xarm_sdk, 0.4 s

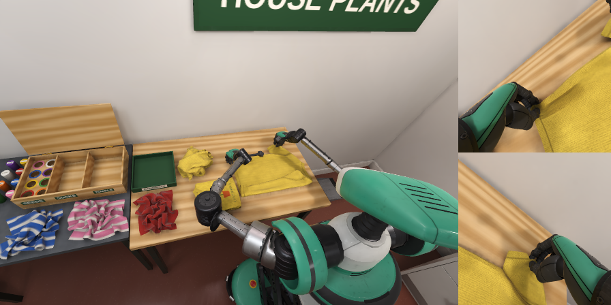R 691 -121 36, 1 0 -100, 100 0 1, 0, tips 17 47 121, 23 59 126, 4 55 124, -12 52 122, -27 54 109. L 618 173 24, 1 1 -100, -100 -1 -1, 0, tips 18 -48 120, 23 -60 126, 4 -54 124, -12 -52 122, -28 -54 109. Base. Camera -41 483 971, 60 -24 -76, -26 -96 10
right.set_servo_cartesian([690.5, -120.7, 36.3, 179.4, -0.3, 89.9])
right.set_gripper_position(0)
right.move_thumb(17.1, 46.9, 120.7)
right.move_index(22.9, 59.2, 125.8)
right.move_middle(4.2, 54.7, 123.9)
right.move_ring(-12.2, 51.7, 121.8)
right.move_little(-27.2, 53.6, 109.4)
left.set_servo_cartesian([618.4, 172.6, 24.0, -179.6, 0.4, -89.6])
left.set_gripper_position(0)
left.move_thumb(18.0, -48.1, 120.1)
left.move_index(23.4, -59.7, 126.2)
left.move_middle(4.4, -54.1, 124.1)
left.move_ring(-12.2, -51.7, 121.7)
left.move_little(-27.8, -53.6, 109.4)
base.move(0.0, 0.0, 0.0)

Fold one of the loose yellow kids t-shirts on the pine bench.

right.set_servo_cartesian([673.7, -120.8, 69.7, 178.3, -0.1, 89.9])
right.move_thumb(19.2, 68.9, 108.7)
right.move_index(20.3, 39.6, 117.7)
right.move_middle(4.6, 48.5, 120.9)
right.move_ring(-12.2, 51.6, 121.8)
right.move_little(-27.1, 53.6, 109.4)
left.set_servo_cartesian([610.2, 172.3, 39.3, -178.5, 0.2, -89.6])
left.move_thumb(18.9, -69.0, 109.1)
left.move_index(19.5, -38.7, 117.2)
left.move_middle(4.7, -47.6, 120.9)
left.move_ring(-12.2, -50.8, 121.7)
left.move_little(-27.8, -52.6, 109.4)
base.move(0.1, 0.0, 0.0)
